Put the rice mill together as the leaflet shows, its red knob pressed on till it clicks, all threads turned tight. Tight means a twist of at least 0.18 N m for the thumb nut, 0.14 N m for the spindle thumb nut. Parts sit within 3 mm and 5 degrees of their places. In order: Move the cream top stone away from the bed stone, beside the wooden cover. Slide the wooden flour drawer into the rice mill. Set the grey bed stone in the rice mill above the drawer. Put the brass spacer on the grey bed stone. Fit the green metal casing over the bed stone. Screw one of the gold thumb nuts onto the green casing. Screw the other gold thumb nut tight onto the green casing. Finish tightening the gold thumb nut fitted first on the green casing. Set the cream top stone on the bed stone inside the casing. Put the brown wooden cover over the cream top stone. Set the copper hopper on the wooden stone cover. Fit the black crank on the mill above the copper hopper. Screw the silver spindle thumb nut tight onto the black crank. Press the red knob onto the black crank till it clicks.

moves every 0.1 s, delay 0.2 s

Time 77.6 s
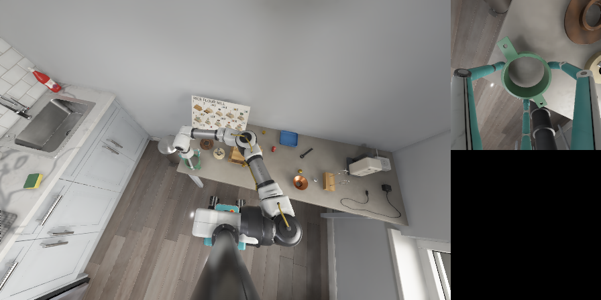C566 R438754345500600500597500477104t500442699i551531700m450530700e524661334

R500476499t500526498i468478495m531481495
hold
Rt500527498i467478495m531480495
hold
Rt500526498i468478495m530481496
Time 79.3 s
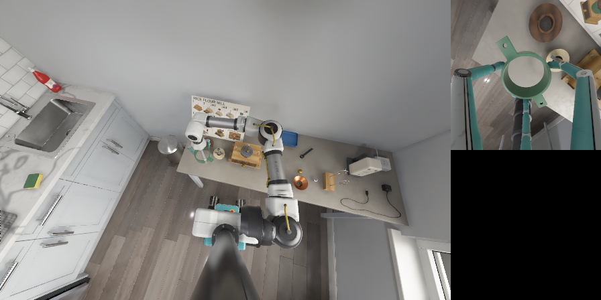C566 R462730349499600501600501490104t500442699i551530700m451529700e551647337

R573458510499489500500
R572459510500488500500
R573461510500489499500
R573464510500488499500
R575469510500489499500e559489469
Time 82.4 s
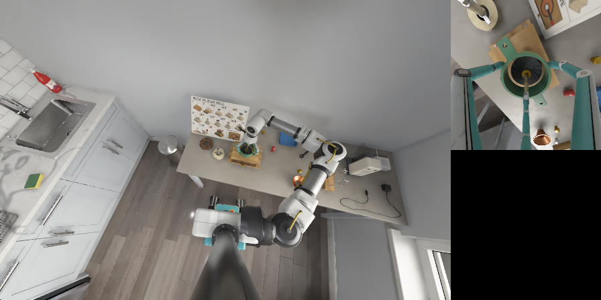C566 R535735360499600501596501529104t500442699i551530700m451529700e610653315

R499509499
R500510499
Rt501525499i471478496
R500509500t501524499i472478496m527481497
R499509500i471482497m528483497
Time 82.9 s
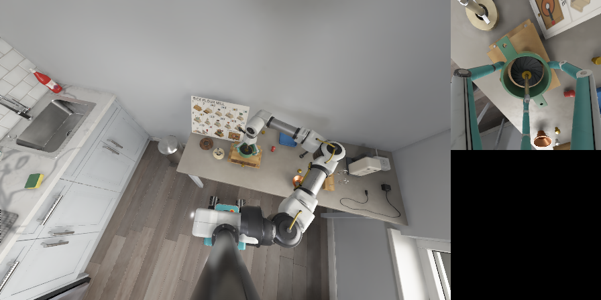C565 R534737361499600501596500529104t500442699i551530700m451529699e610654316

R498509500t500523498i471483497m527484497
R497509499i472483497
R497509497t500522499m527484498
R499509496t500520499i475483498m525484498
R501509496t500517500i478484499m522485499
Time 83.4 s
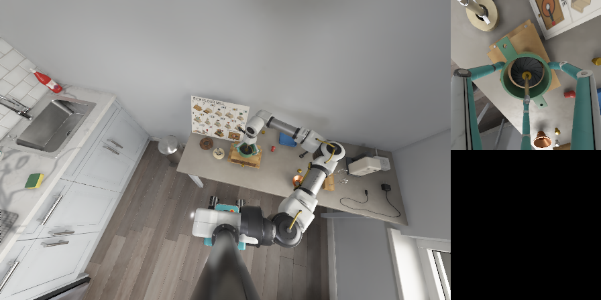C565 R534737362499600501596501529104t500443698i550532699m450530699e610654316

R502509497t500516500i479485499m520486499
R503508498t500515500i480486499m519487499
R502508500499501499500t500517500i479486499
R501507501t500519499i477485498m521486498
R499507501
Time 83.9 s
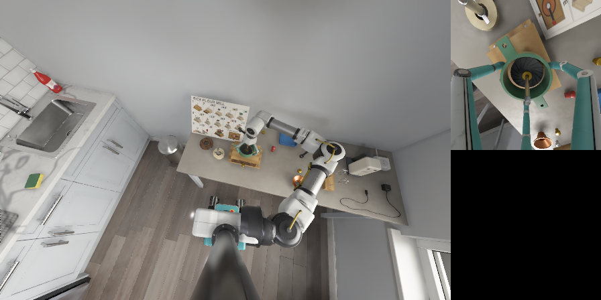C565 R535738361499600501596501529104t500442699i551531699m451530699e611654315

R497507501t500521499i476484498m523486498
R498507499t500520499i477485498
R499508498t500519500i479485499m522486499
R500509498t500518500i480485499m521486499
R500510498t500517500m520487499
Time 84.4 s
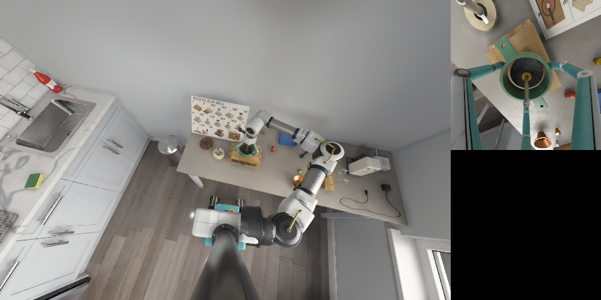C565 R534739362499600501596500528104t500442699i550532699m450530699e610654316

R500509498i481486499
Ri480486499
Rt500519499i479485499m521486499
hold
hold
R500501498
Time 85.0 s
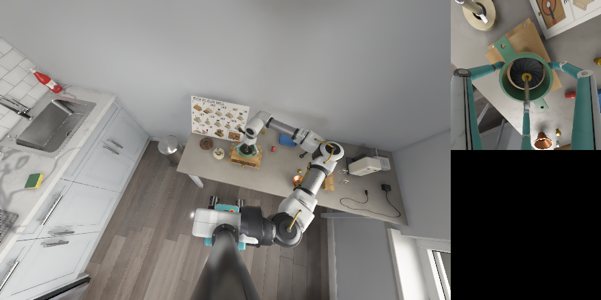C565 R534739361500600501596500528104t500442699i550531699m450530699e610655316

R500498498t500517500i480486499m519486499
R500498496
R499499495
R499500495500500500500t500520499i478485498m521485498
R499501496t500523499i475483498m524484498
R499501499m525484498
R500501501m524484498
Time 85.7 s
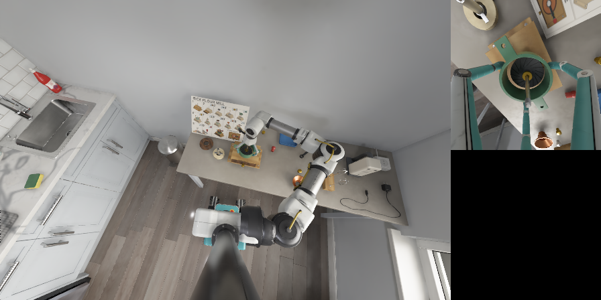C565 R534739360500600501596500528104t500442699i550531699m451530699e610655315

R500501503t500521499i476483498m523484498
R501501505
R500502505
R498501503
R497499499
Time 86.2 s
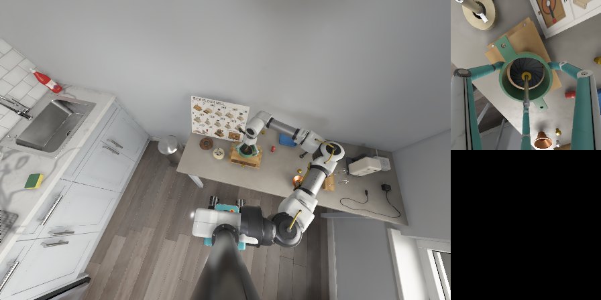C565 R535740361500600501596500528104t500441699i550531699m450530699e610655315

R497498497t500522499i476483498m525483498
R497498496
R497498495
R498499496
R498500499t500523498i474481497
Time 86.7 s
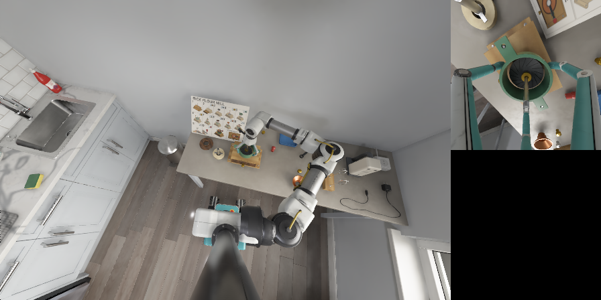C566 R534740360500600500596500528104t500442699i550531699m450530700e610655315

R499501500
R499502500
R499501500
Rt500521499m523482498
Ri475482498
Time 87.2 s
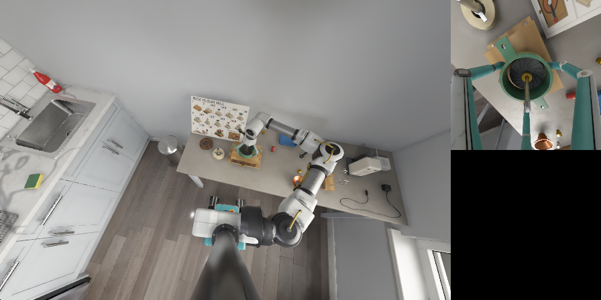C566 R534741360500600500596500528104t500442699i550531699m451530700e610656315

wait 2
R499494499t500522498i474481497m525482497
R498490499
hold
R497494499
R497498498t500521499i475481497m524482497
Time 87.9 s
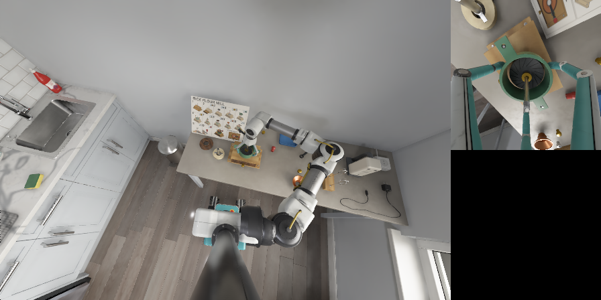C566 R534740360500600501596500528104t500442699i550531700m450530700e610655315

hold
R499499497
R500499497
R501499498
R502499501i476482498m522482498
R500499502
R498499503
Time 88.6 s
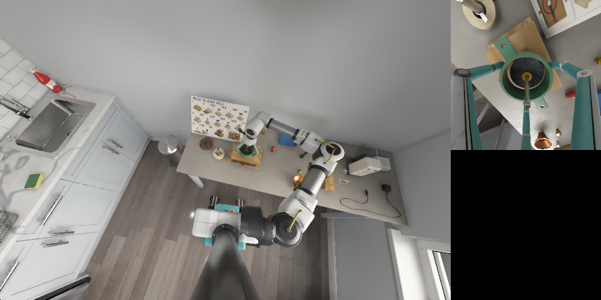C566 R534740360499600501596500528104t500442699i551531699m451530700e610655315

R494499502t500522499i475482498m524482498
R493499500t500523499i474481497m525482497
R494499497t500524498m526481497
R496499494i473480497m527480497
R498499494
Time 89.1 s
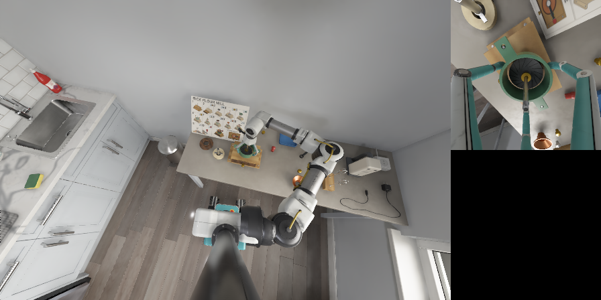C565 R534740361500600500596500529104t500442699i550531700m450530700e609655316

R501498495t500522499i475479497m526480497
R501499498t500521499m524480497
R499500500
R498501500
R498501500t500523499i473481497
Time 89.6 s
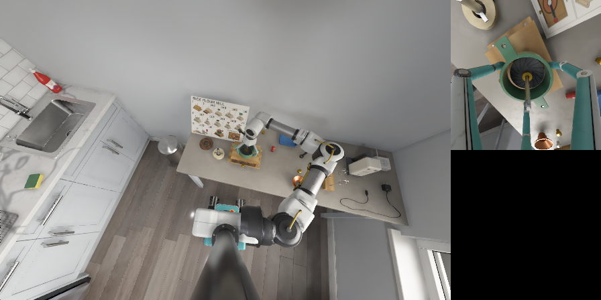C566 R534740359499600501596500528104t500442699i551531700m451530700e610655314

R498501500t500524499i472480497m525480497
hold
Rt500525498i471479496m527479496
hold
hold
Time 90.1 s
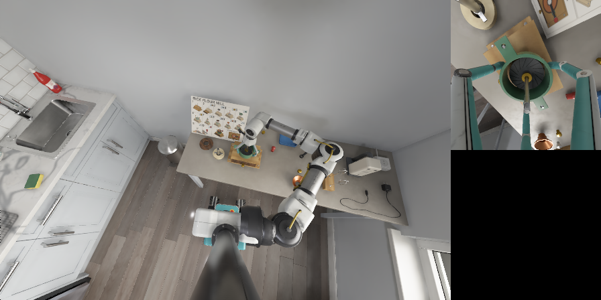C566 R534741360500600500596500528104t500442699i550531700m451530700e610656315

R498493499
R499490499e503493498
R500490501
R501493502t500524498i472479496m526480496
R501497502
R500499501
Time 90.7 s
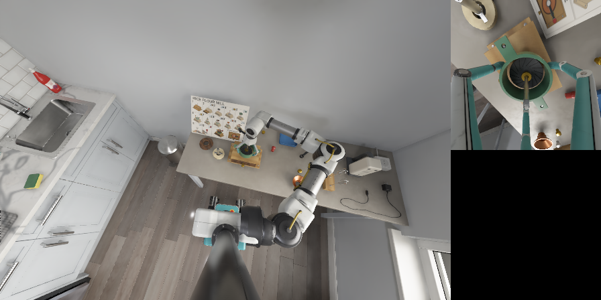C566 R534739360499600501596500528104t500442699i550531700m450529700e610654315

R499499499i473481497
R499499497
R498499495
R498499493
R497499494
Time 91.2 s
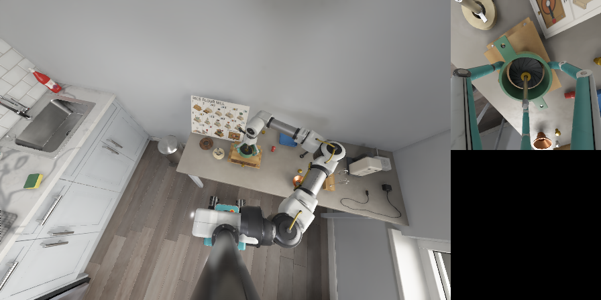C566 R535739360500600501596500528104t500441699i550530700m450529700e610653315

hold
R497499498t500524499m524481497
R498499500
R499499502t500523499i473481497m522481497
R499499504
R499500502t500524499i473481497m524481497
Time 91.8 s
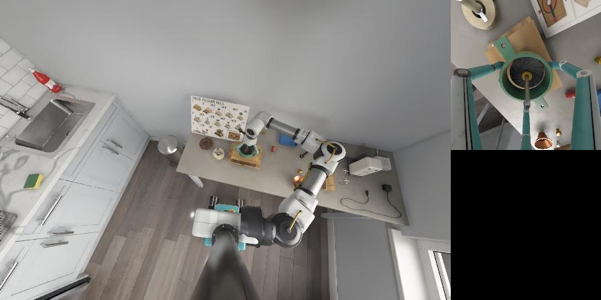C566 R535739359500600501596500528104t500441699i551530700m451530700e610654314

R497501499t500527498i472480496m526481496
R497502498t500528498i471480496m528480496
R497502498
Rt500526498i472479496
hold
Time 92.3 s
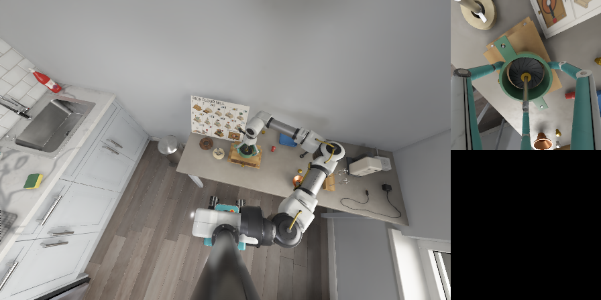C565 R534740360500600501596500528104t500441699i550531700m450529700e610654315

Rt500525499i473479497m526481497
hold
Rt500524499i475480497m525481497
Rt500525498i473479496m527480496
Rt500526498i472478496m528480496
R498494498
R498490498
R497490497t500525498i473478496m527480496
R496493495
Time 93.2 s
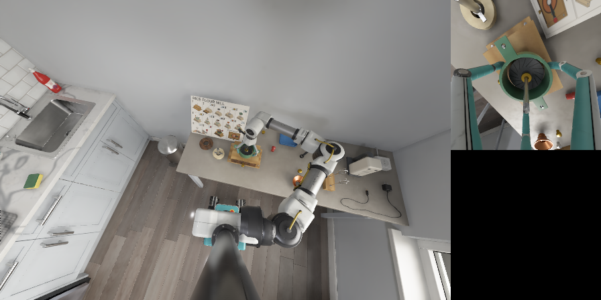C566 R534740360499600501596500528104t500442699i550531700m450529700e610654315

R496497496
R497499497t500524499i473479497m525480497
R497499499
R498499501t500522499i474480497m523480497
R498499503
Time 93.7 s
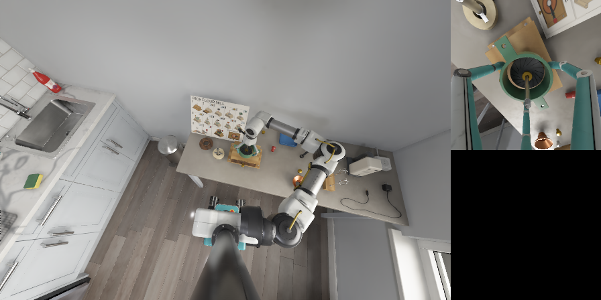C566 R534739359499600501596500528104t500442699i551531700m451530700e610654314

R498499504
R498499504
R497499503
R496499500t500524499i475479497m526480497
R496499498m527480497
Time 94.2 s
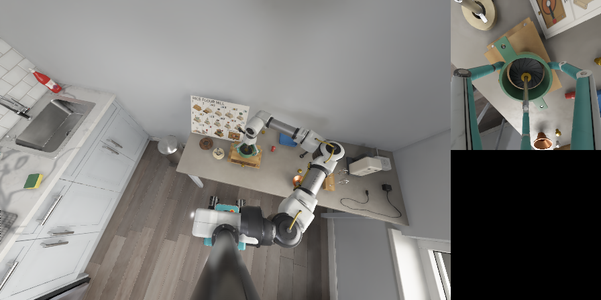C565 R534739361499600500596500529104t500442699i549531700m450529700e609654316

R496499496
R496499495
R497500496
R498501498
R499502500
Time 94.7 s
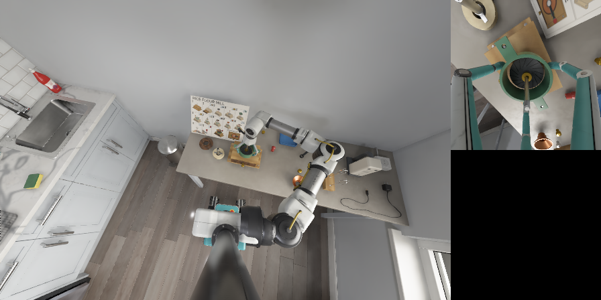C566 R534739360499600501596500528104t500443699i550531700m450530700e609654315

R499502500
Rt500524498i473478496m527479496
R498500499t500526498i472477496m528479496
hold
hold
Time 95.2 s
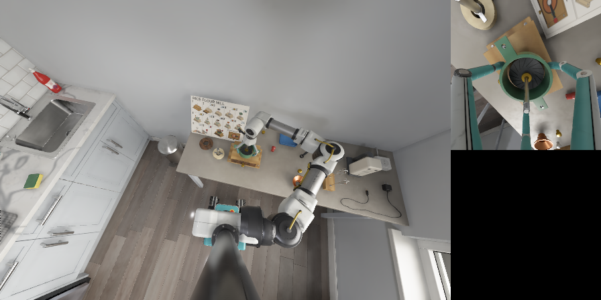C566 R534740360499600501596500528104t500442699i550531700m450530700e609654315

R498494499
R498490499t500525498i473477496
R498491499
R498494499
R498498500
R497499500
R497499499
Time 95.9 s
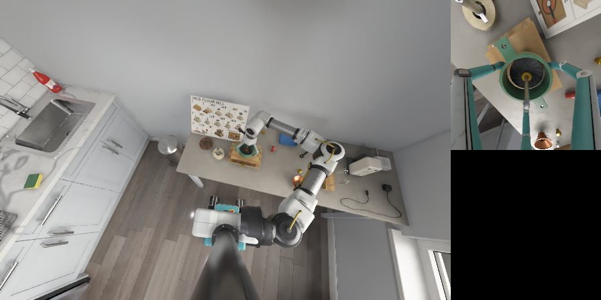C566 R534739360499600501596500528104t500442699i550531700m450530700e609654315

R497499498
R498499498
R499499497t500524498i474477496m527480496
R500499498
R500499499
R500499501t500523499i474478497m525481497
R498499502
R497499501
R496499500t500527498i472478496m528480496
R495499498t500528498i470477496m529479496
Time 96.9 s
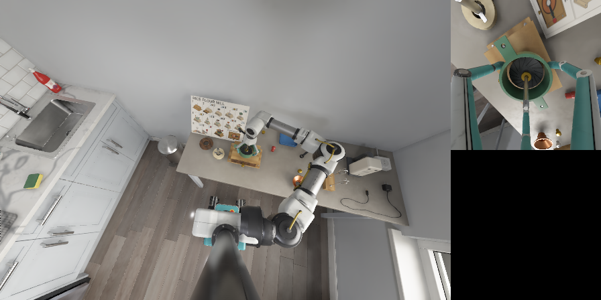C566 R534739360500600500596500528104t500441699i550530700m451529700e610654315

R496499497
R497500498t500526498i471477496
R498500498t500525498i472477496m528479496
R498501499
R498501499t500524498i473478496m527479496
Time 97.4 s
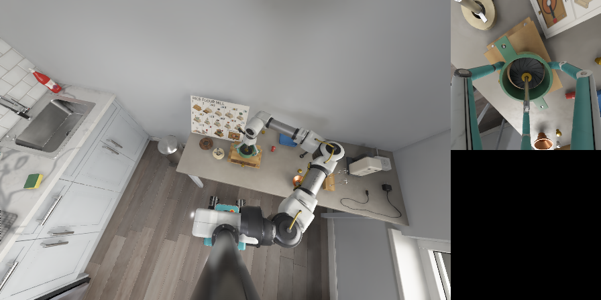C566 R534740360499600501596500528104t500442699i550531700m451530700e609654315

R498501499
hold
Rm526480496
hold
hold
R498499499
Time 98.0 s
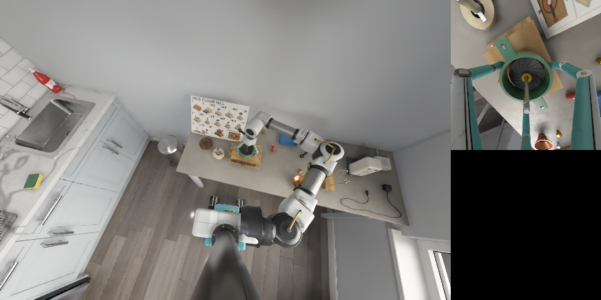C565 R534740360500600501596500528104t500442699i550531700m450529700e609655315

R499500499
R499500499500499500500i474478497m526480497
hold
hold
Rt500525498i473478496m527480496
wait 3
R500499499
hold
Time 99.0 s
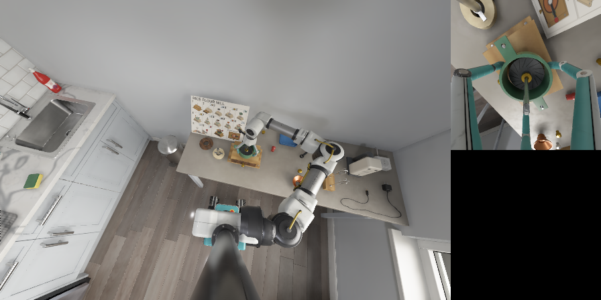C566 R535741360499600500596500529104t500441699i550530700m451529699e610655315

hold
R500499500
R499500500
hold
R497499500
R497499499
R497498498
R498499497
